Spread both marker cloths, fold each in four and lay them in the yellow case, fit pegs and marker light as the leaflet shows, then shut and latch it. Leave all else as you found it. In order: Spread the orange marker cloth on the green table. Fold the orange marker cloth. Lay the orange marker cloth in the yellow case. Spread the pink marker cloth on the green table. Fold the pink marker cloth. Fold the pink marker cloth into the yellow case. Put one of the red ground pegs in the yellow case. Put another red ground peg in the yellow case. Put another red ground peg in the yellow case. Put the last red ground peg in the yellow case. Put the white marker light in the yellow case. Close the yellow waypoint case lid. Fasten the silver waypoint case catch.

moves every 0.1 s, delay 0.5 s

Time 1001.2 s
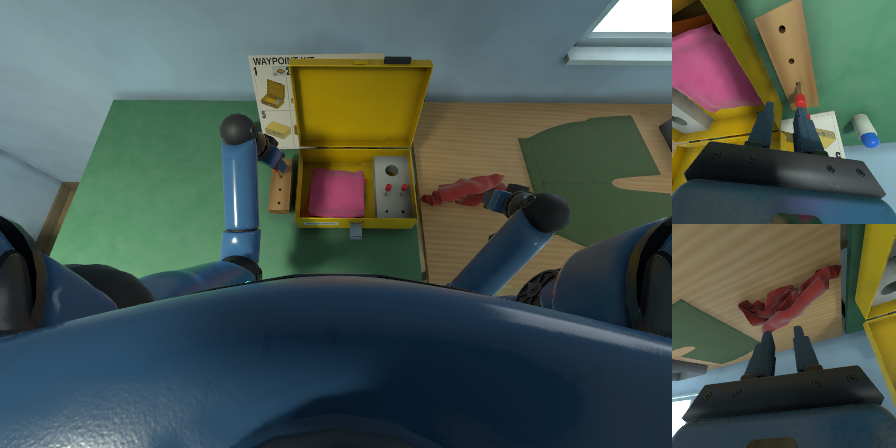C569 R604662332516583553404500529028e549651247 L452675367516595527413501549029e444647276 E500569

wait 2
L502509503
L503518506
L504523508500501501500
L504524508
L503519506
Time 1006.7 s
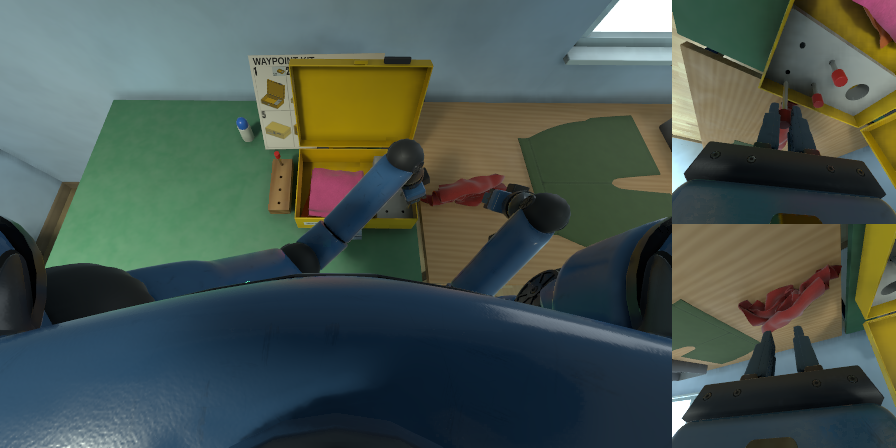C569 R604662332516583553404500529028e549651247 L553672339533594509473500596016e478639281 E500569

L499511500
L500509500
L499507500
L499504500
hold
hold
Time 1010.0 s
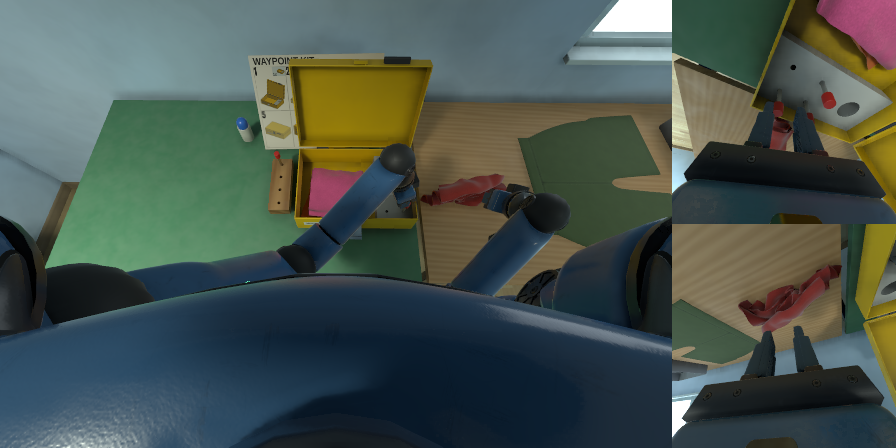C569 R604662332516583553404500529028e549651247 L542676341527596509470500595029e473641280 E500569

L444500524501492500500
L444500524501491500500
L443500524500491500500
L443500525500492499500
L443499525501492499500
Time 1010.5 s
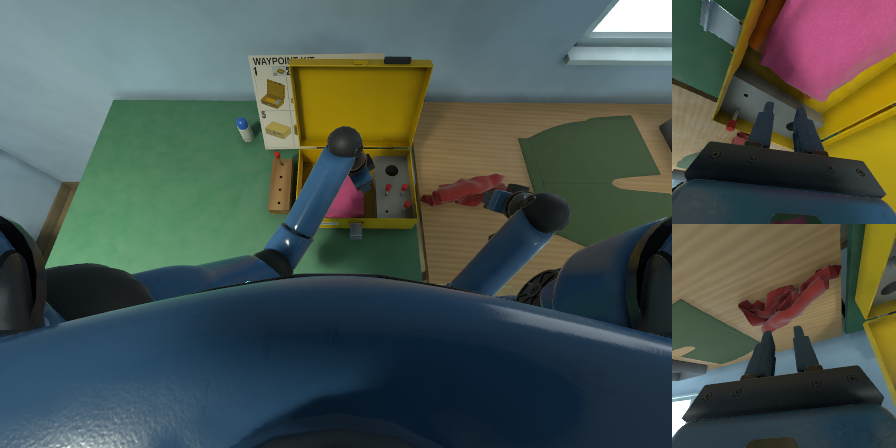C569 R604662332516583553404500529028e549651247 L512675354526596513456499590029e460645279 E500569

L444499524501491500500
L444500524501491500500
L445500524501492499500
L447500523501492499500
L456499519501494500500
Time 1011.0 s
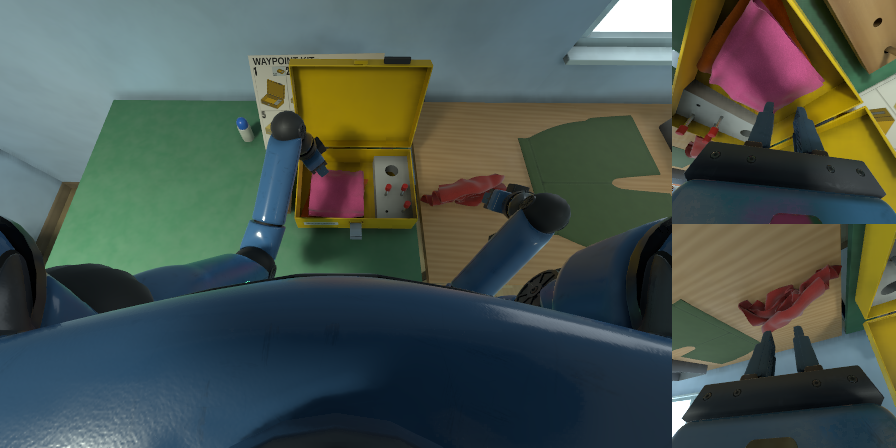C569 R604662332516583553404500529028e549651247 L483675366526595518443500582029e452645281 E500569

L471499512500496500500
L484499507500497500500
L493500503
L498499501
hold
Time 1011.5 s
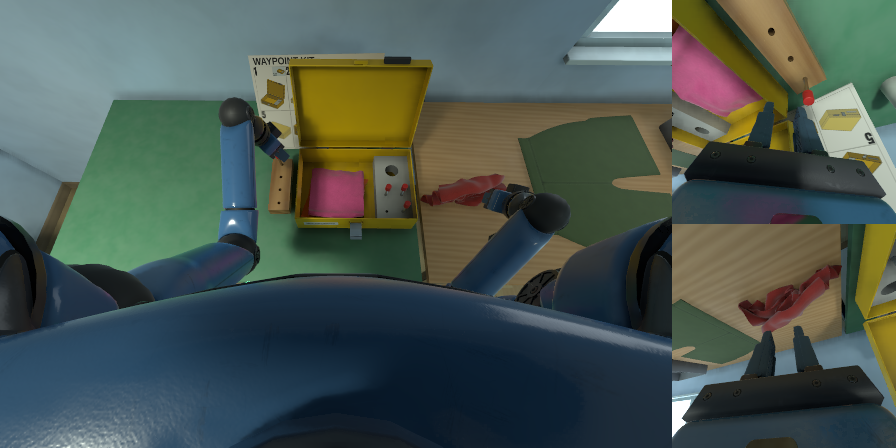C569 R604662332516583553404500529028e549651247 L453675378525594523431500573029e443643288 E500569

hold
hold
L502510502501500500500
L505519505
L506524507
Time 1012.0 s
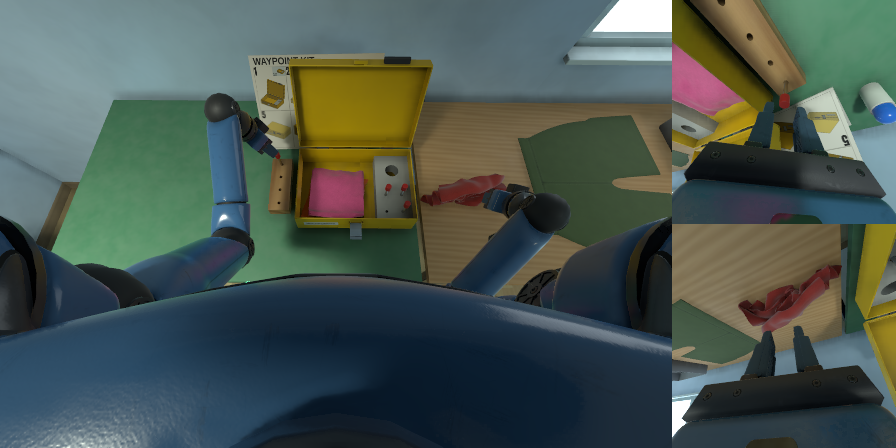C569 R604662332516583553404500529028e549651247 L446675381524594524429500570029e440641291 E500569

L506524507
L505519505
L503512503
L501505501
hold
hold
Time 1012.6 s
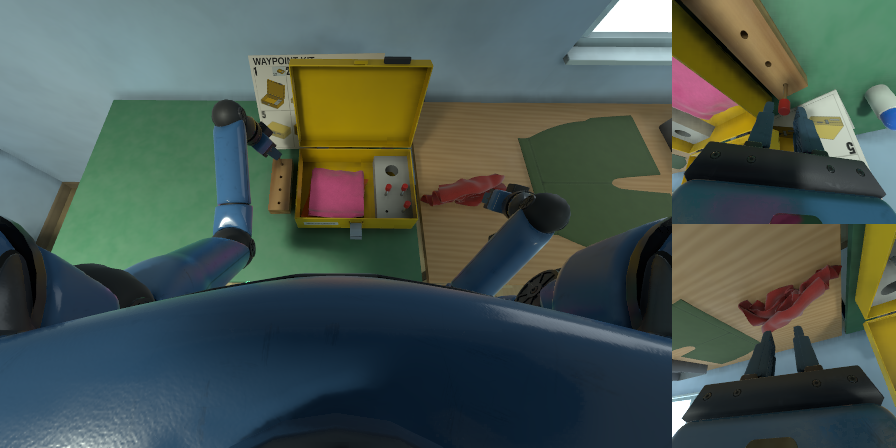C569 R604662332516583553404500529028e549651247 L448684384524594524429500571029e441641291 E500569

L500500500500500500481
hold
hold
hold
hold
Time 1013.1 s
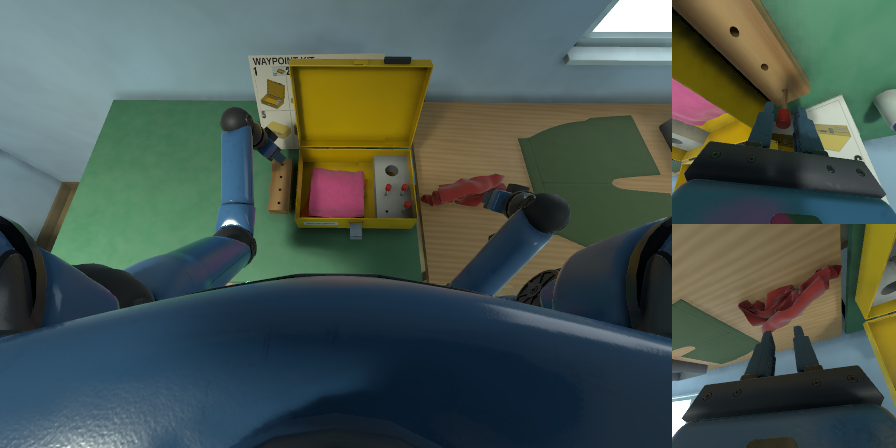C569 R604662332516583553404500529028e549651247 L449688385524594525429500570029e441641291 E500569

hold
hold
hold
L500499500500500500490
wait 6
L500493500
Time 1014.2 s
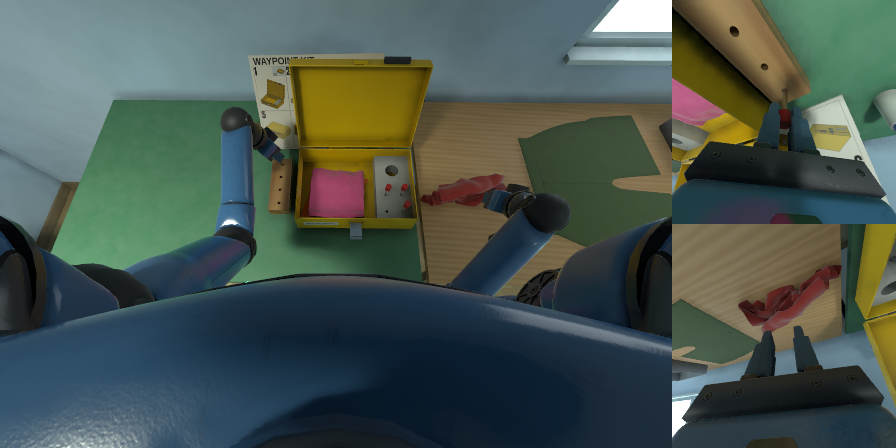C569 R604662332516583553404500529028e549651247 L449688385524594525429500570016e441641291 E500569

L500485500
L500475499
L501467499
L505463497
L512464494499500499500
L525470487498500499500
L537477481497500500500
L547485475497500500500
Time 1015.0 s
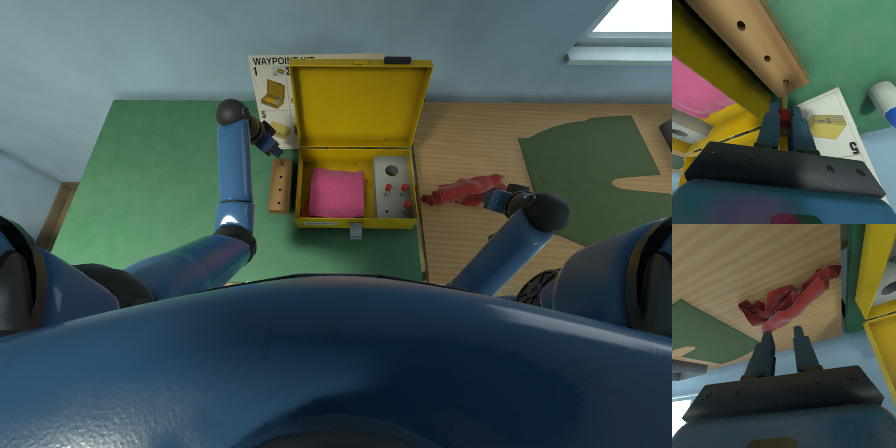C569 R604662332516583553404500529028e549651247 L449678385524594525429499570016e441640292 E500569

L552491472497500500500
L554495471
L555498471499501500500
L554501471
L554502472499500501500
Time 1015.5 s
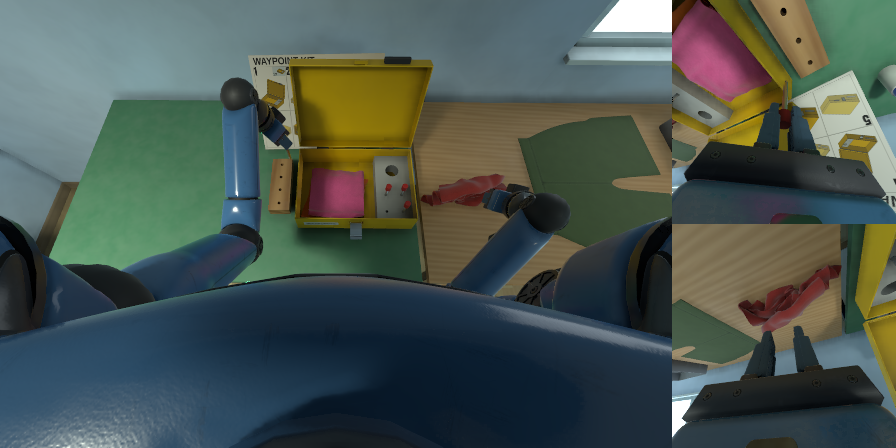C569 R604662332516583553404500529028e549651247 L466663376524595522429502570016e447641291 E500569

L554502472
L555503472
L555504472501500500500
L554505473
L553505475502501499500
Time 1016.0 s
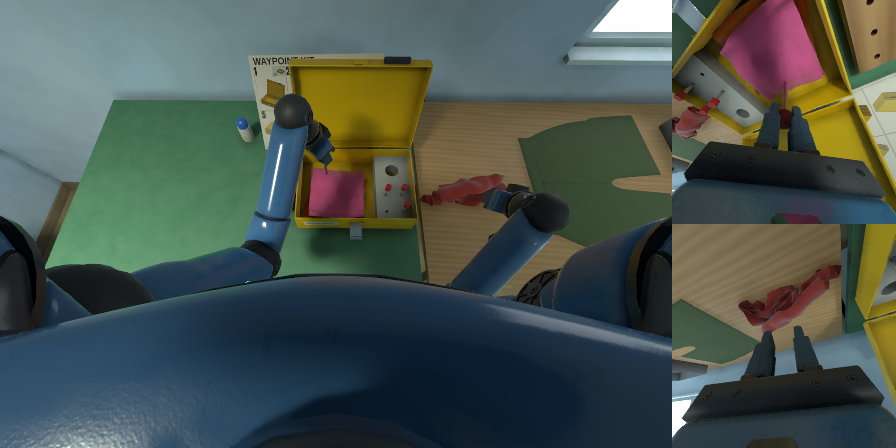C569 R604662332516583553404500529028e549651247 L493662362523595520429502570016e455644285 E500569

L550507477503501498500
L539512481503500498500
L527515488502500498500
L513514494
L503510498
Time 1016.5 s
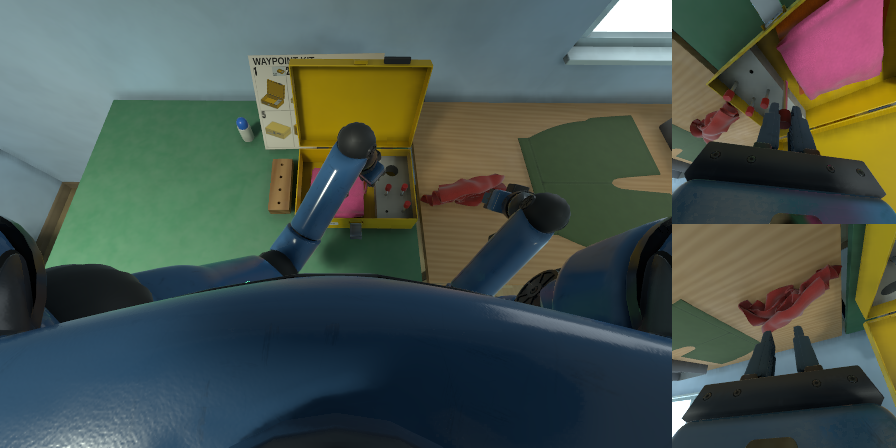C569 R604662332516583553404500529028e549651247 L526665346522595522429500570016e467644278 E500569

L500506500
L500502501
hold
hold
L499500500
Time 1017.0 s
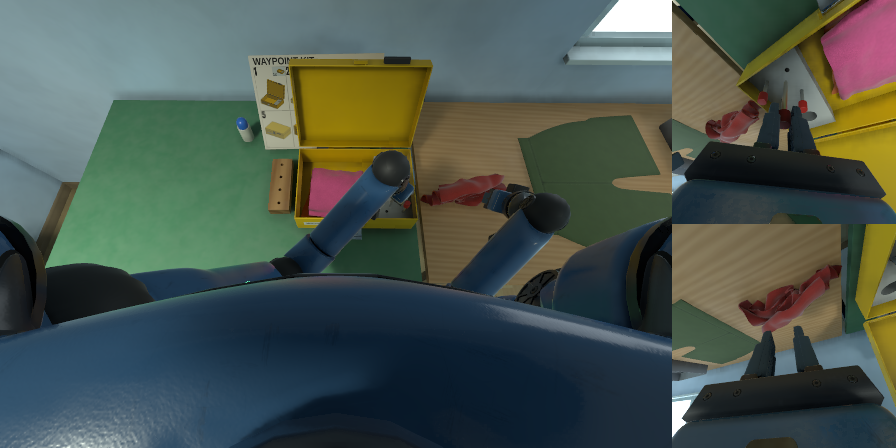C569 R604662332516583553404500529028e549651247 L539672340524594524429500570016e470644274 E500569

hold
hold
hold
L500504499498500502500
L500508499496500504500
L500510499497500503500
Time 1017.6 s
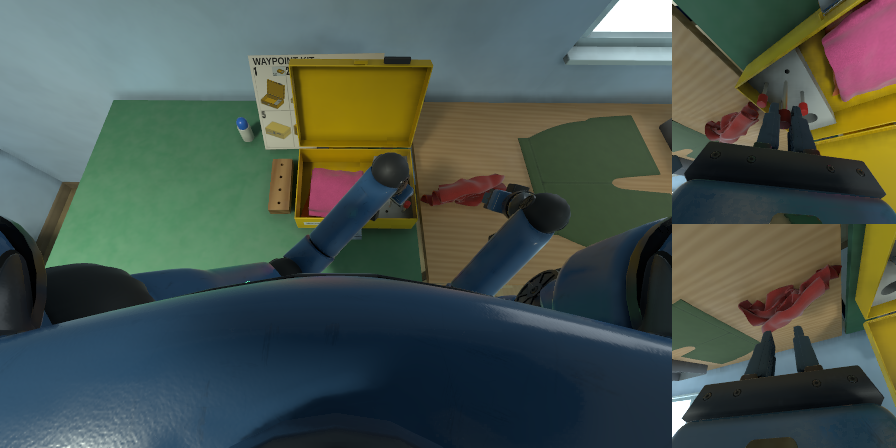C569 R604662332516583553404500529028e549651247 L539672340524594524429500571016e470644274 E500569

L499511499498500502500
L499510500
L500507500
hold
L500501500
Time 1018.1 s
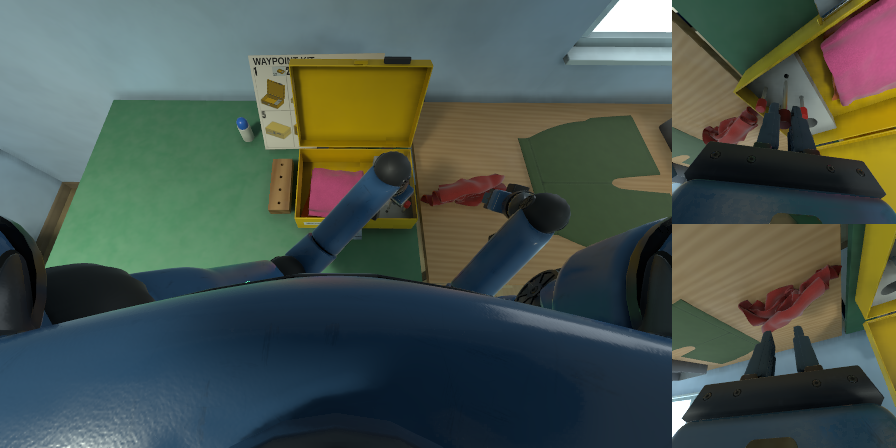C569 R604662332516583553404500529028e549651247 L539675340521596521429500570016e471643275 E500569

L500500500
hold
L500501500
L500506500
L499511499
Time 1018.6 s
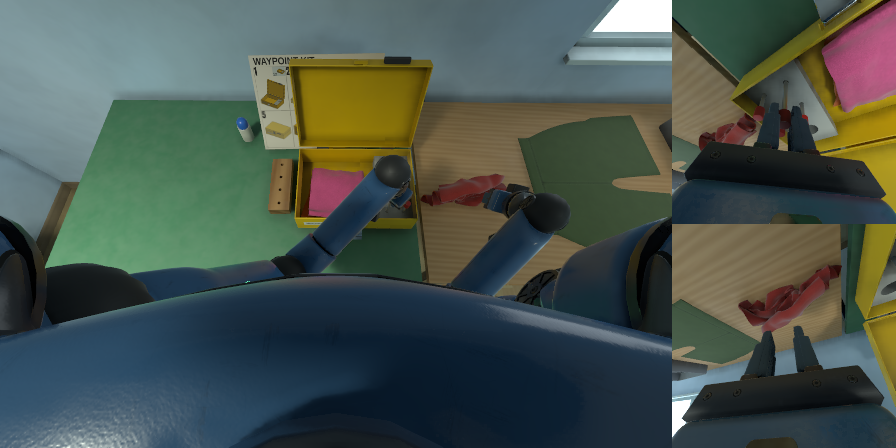C569 R604662332516583553404500529028e549651247 L539679340520596520429500571016e471643275 E500569

L499515499
L500517500
L500513500
L500507500
L500503500
hold
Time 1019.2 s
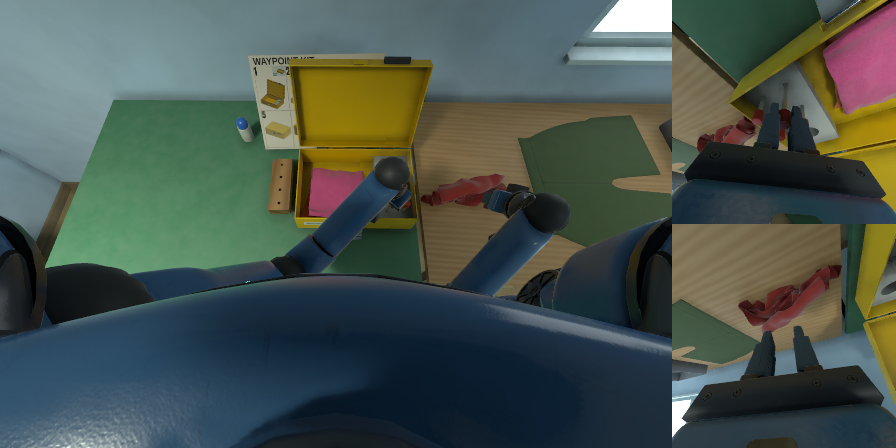C569 R604662332516583553404500529028e549651247 L539682339520596520429500571016e471643275 E500569

hold
L500500500500500500513
hold
hold
hold
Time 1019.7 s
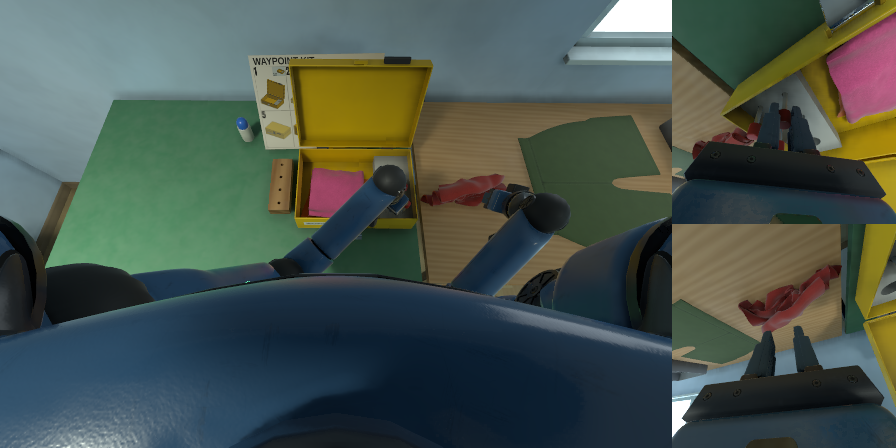C569 R604662332516583553404500529028e549651247 L539688339520596520429500571016e470644274 E500569

L499496499
L498490498
L494483497
L489477498501499500500
L479478504502498499534
L466485514502498499500
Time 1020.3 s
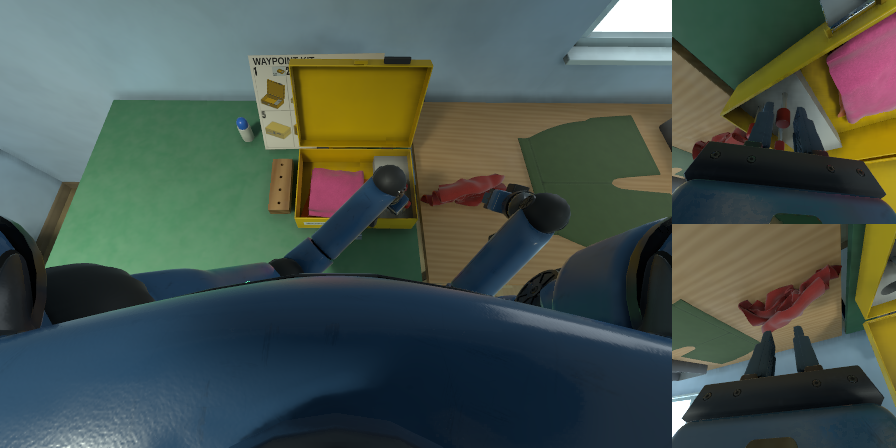C569 R604662332516583553404500529028e549651247 L539688339520596520429500571029e470644274 E500569

L455492523503497498500
L448499529504496498500
L445502532504496498500
L444503533504496498500
L444503532505495497500
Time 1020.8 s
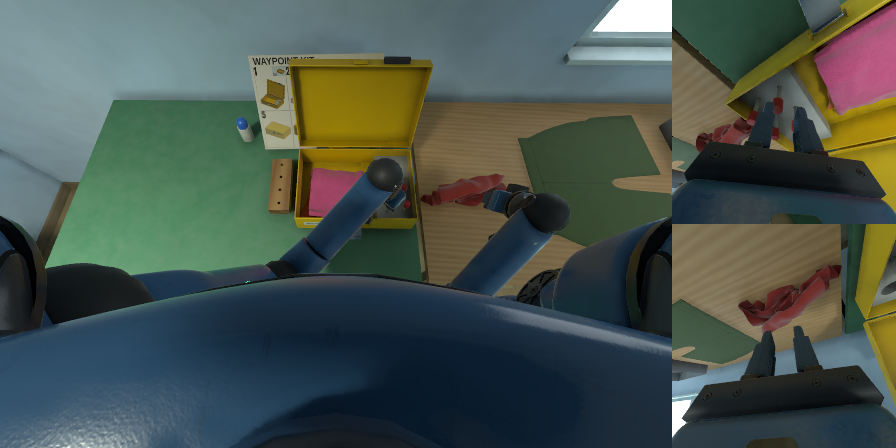C569 R604662332516583553404500529028e549651247 L533678339520595522428499569029e467645273 E500569

L443502532505495497500
L443502532505496498500
L444502533505496498500
L444502533505495498500
L444502533505495497500
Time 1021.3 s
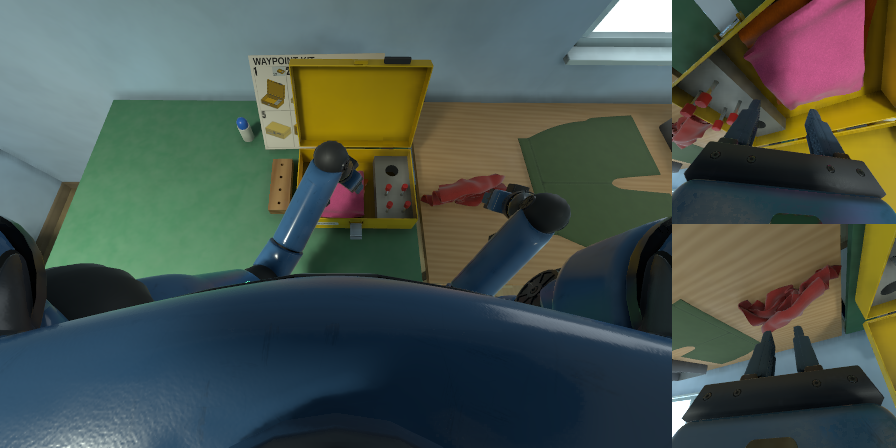C569 R604662332516583553404500529028e549651247 L505677355523593529424498564063e456648271 E500569

L444502533504496497500
L444502533504496497500
L444502532505496497500
L444502532505496497500
L444501533504496497500
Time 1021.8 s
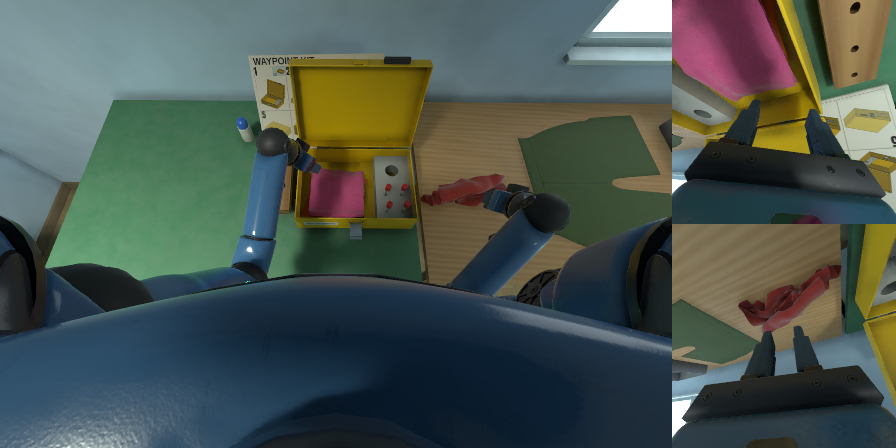C569 R604662332516583553404500529028e549651247 L473678373525588540418497557063e448648274 E500569

L444501533504496497500
L445502532505496497500
L448502530505496497500
L457501525503496498500
L471500517502497499500
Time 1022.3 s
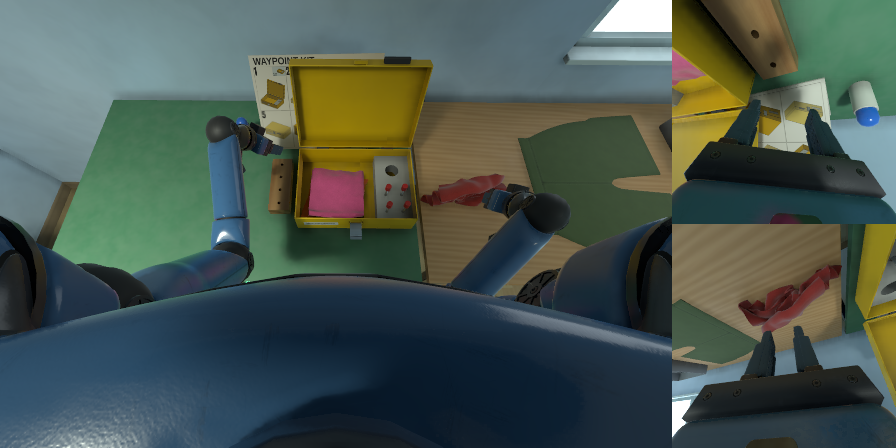C569 R604662332516583553404500529028e549651247 L438680393528582550414498550063e436642288 E500569

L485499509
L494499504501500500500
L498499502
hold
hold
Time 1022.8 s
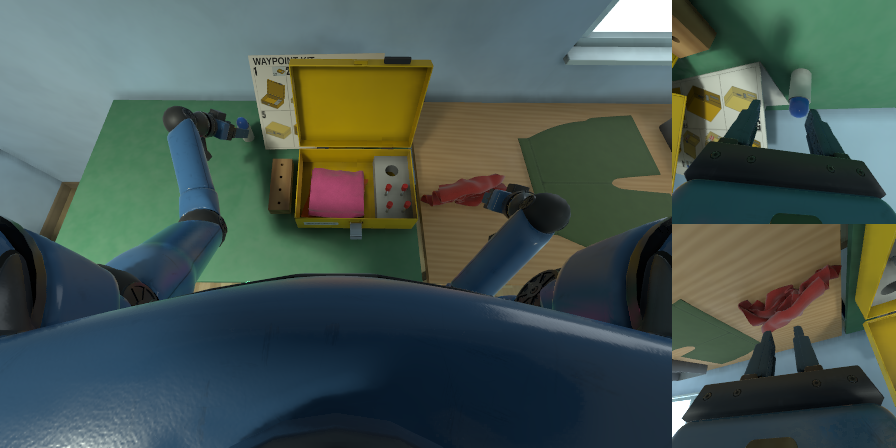C569 R604662332516583553404500529028e549651247 L411681408528577557410500544063e423632301 E500569

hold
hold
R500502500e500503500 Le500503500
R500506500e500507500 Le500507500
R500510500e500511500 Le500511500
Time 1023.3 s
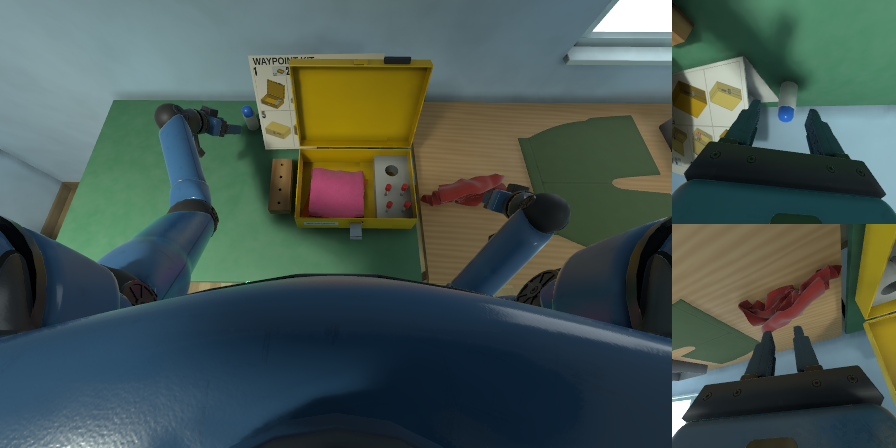C569 R604662332516583553404500529028e549651247 L408681410528576558410500544063e422631303 E500569

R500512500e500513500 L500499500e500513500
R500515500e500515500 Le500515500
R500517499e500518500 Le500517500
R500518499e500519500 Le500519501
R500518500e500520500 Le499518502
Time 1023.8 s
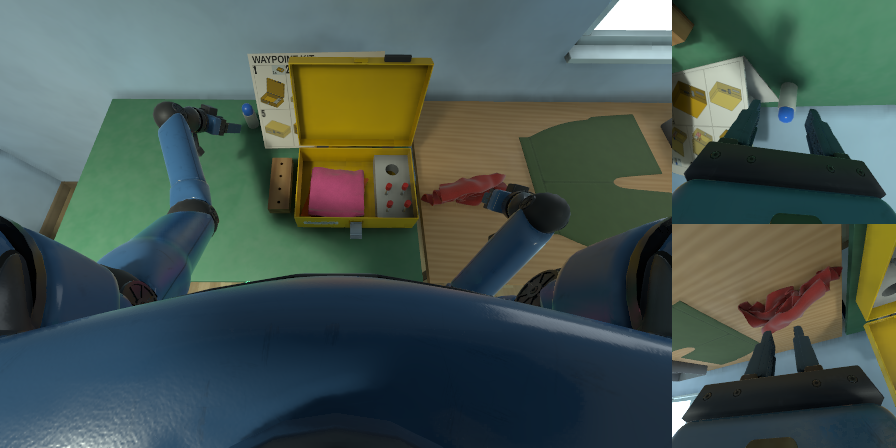C569 R604662332516583553404500529028e549650247 L408679410528576558410500544063e422630303 E500569

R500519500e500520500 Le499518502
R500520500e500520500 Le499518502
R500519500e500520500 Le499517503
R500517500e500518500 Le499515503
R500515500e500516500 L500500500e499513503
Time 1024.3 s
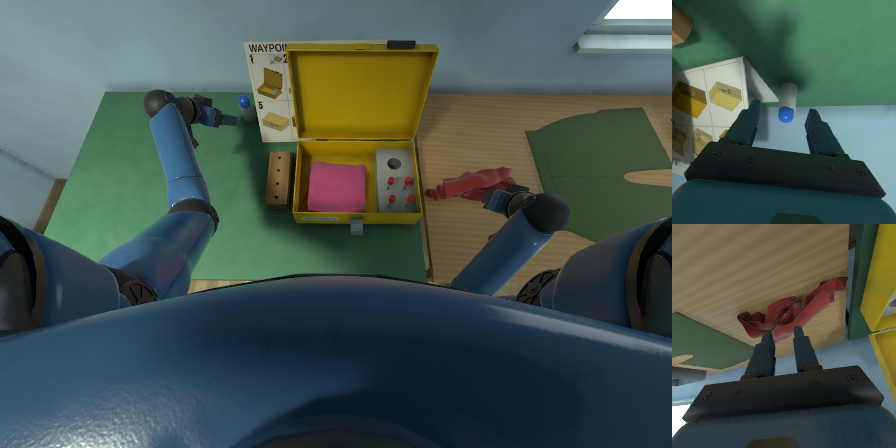C569 R604662332516583553404500529028e549651247 L408668410528576558410500544063e422631303 E500569

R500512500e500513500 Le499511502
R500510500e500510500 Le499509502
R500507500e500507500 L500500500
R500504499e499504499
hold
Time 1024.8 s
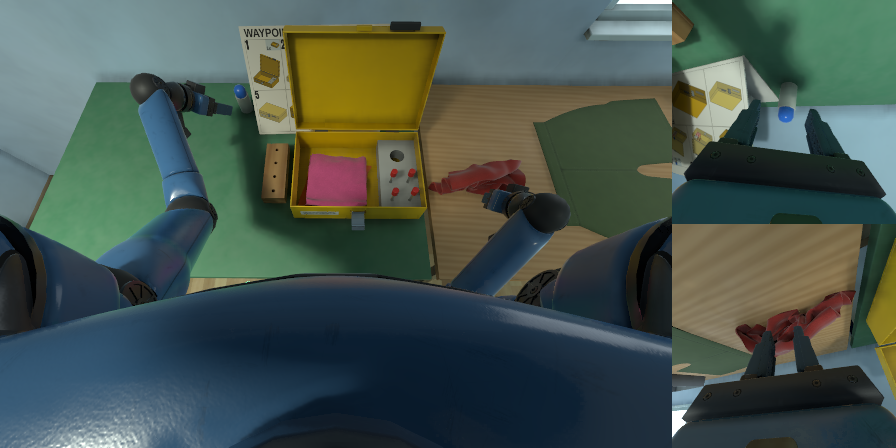C569 R604662332516583553404500529028e549651247 L408658410528576558410500544063e421630304 E500569

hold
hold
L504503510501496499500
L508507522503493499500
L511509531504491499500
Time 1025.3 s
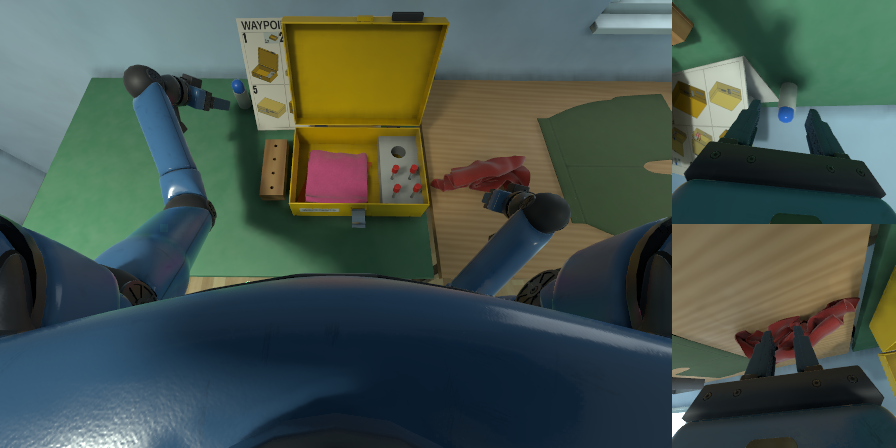C569 R604662332516583553404500529028e549651247 L408655410528576558410500544063e421629305 E500569

L512511535505490498500
L513514535505491498500
L511516533504493499500
L508519528502496499500
L507521523
L504516517
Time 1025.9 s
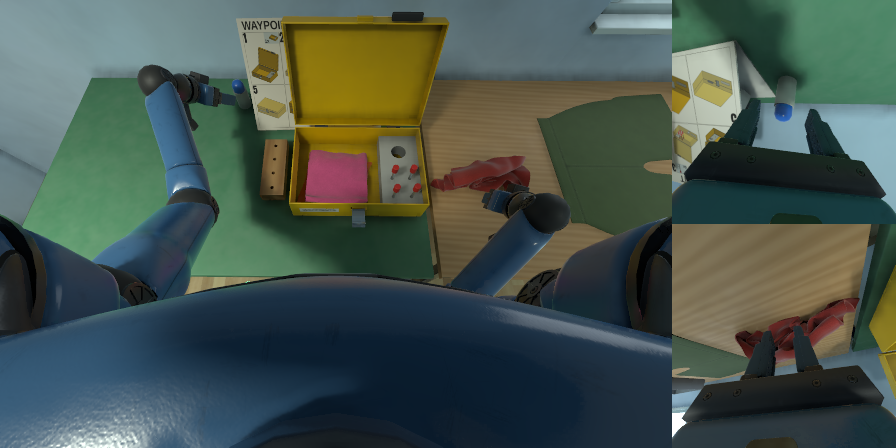C569 R604662332516583553404500529028e549651247 L411657419524574563407500536063e423627308 E500569

L502510510
hold
L501501500
hold
L500499500500500500471
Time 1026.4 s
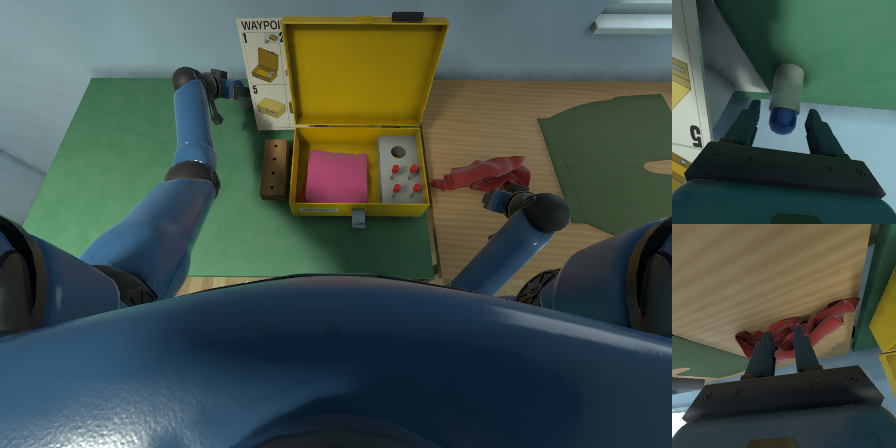C569 R604662332516583553404500529028e549651247 L416667436519570569403501526063e426616319 E500569

hold
hold
hold
L500500500
hold
